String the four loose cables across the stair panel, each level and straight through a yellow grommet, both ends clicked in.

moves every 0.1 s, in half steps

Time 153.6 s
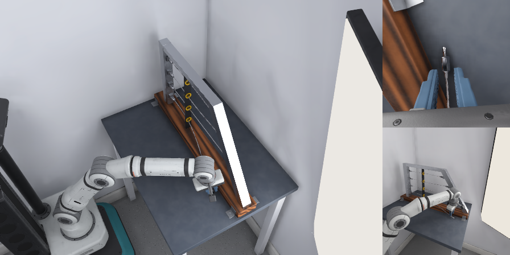C551 R519822430516597517406520474020e418783427

R507534508499502504500
R505532505
R505524505
R502512502
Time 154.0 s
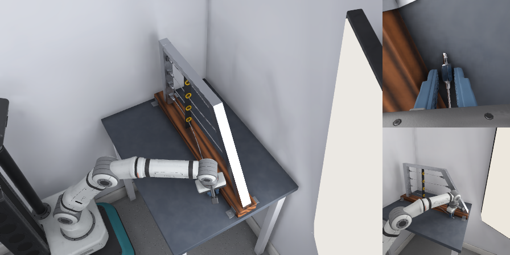C551 R520829431515598516405518475020e420784428

hold
hold
R500498498500500500480
hold
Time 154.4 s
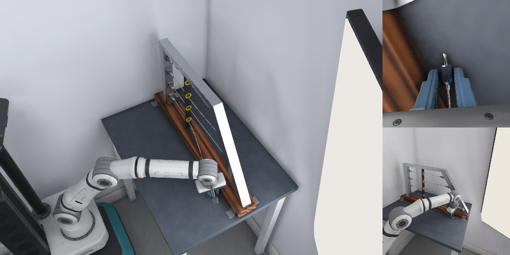C551 R520829431515598516405518474020e420783428

hold
hold
hold
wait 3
R504484501499500487500
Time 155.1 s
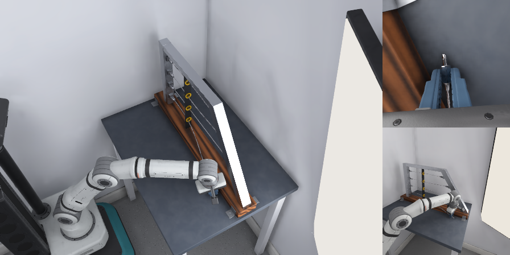C551 R520829431515598516405518474012e420784428

R508468500497500475500
R508454500495500466500
R512456503496500462500
R513458505499498459500
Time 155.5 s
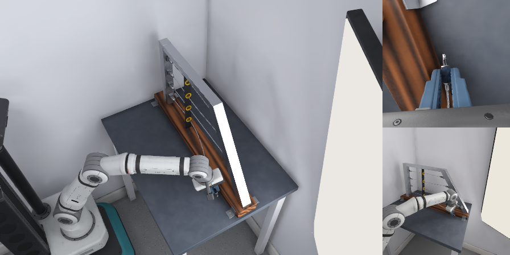C551 R522822431535593513411537474012e410777429

R513464505499496459500
R513470505499496459500
R512474509501496459500
R512476509501494457500
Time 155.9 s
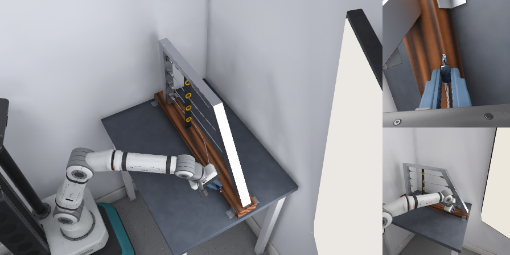C551 R525815432559579514426560471012e398772430

R512480511501492457500
R512482511501492459500
R512482511503492460500
R514480513505492460500
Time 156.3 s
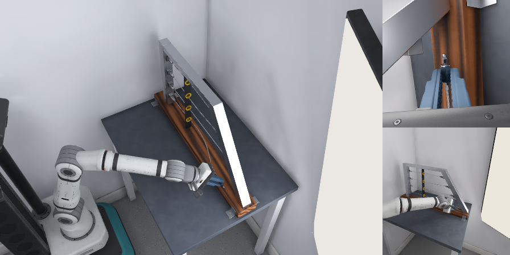C551 R528811434579559518448579468011e389769430

R513480515508494463500
R520482521515494468500
R529482529524492475500
R532482530529490482500
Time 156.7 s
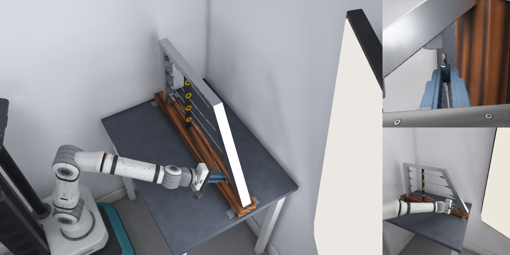C551 R532808438589538526468591474011e389768430

R529484529527490488500
R516488520518494494500
R506494510509496498500
R499496504
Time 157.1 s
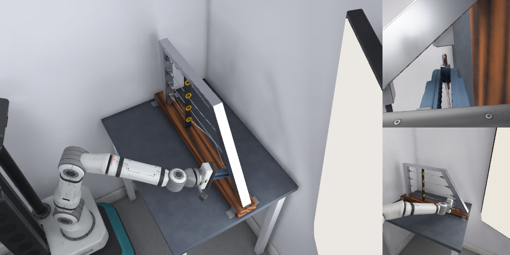C551 R536805441590529533474596485011e393770429

hold
hold
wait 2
R500498500
R501498496500498498500
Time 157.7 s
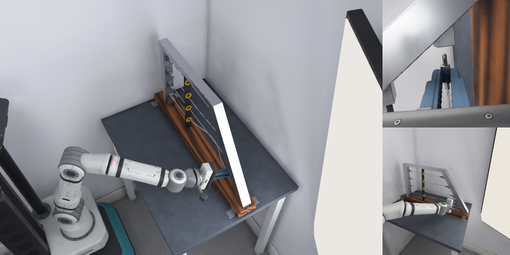C551 R536805441590529534475596485011e393770429

R501500494
R504500493
R504500493
R504500493
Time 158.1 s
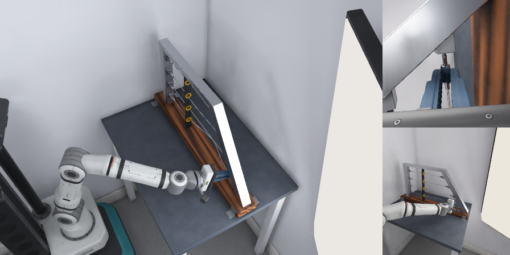C551 R537806439590528534475596485011e394770429

R504500493500498500500
R504498493
R504498493
R506498493
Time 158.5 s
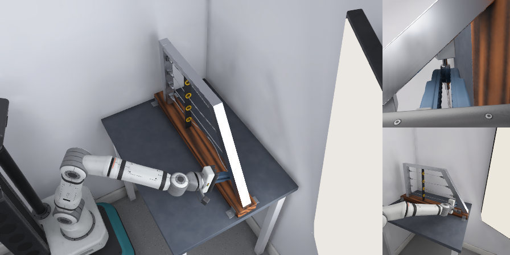C551 R537806438589528535475596485011e395770428

hold
hold
hold
R503498495
R506498489
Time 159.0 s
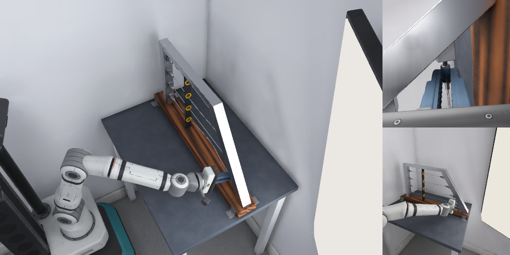C551 R538806437589529535475596485011e395771428

R510498484500502500500
R513498480
R515498479
R513498478498504498500
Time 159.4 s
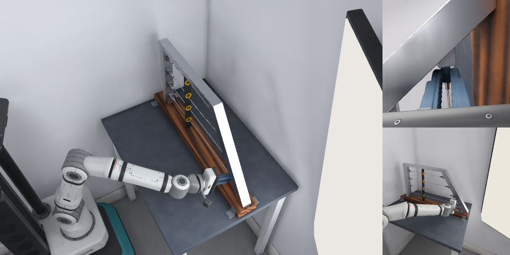C551 R538806436589529536475596485011e396771427

hold
hold
R509498486498506498500
R506498493500504498500
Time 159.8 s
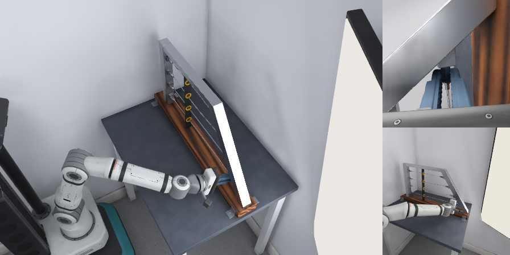C551 R538806436589529536475596485011e396771427

R503498495
hold
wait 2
R502498498
R500498502
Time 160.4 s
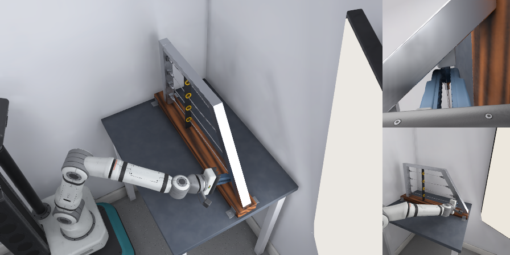C551 R538806436589529536475596485011e396771427

hold
hold
R500498502500500500510
R500498502500500500507
